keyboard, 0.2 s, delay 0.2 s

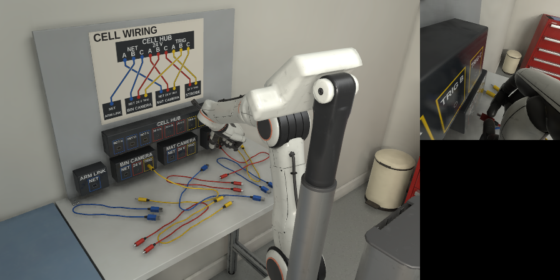R 45 726 1291, -25 92 32, 80 1 61, 0, tips 25 52 155, 26 78 156, 9 65 88, -14 62 79, -31 60 71. Base. Camera 772, 1 47 88, 100 -1 0

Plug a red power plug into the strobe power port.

> a3 w3
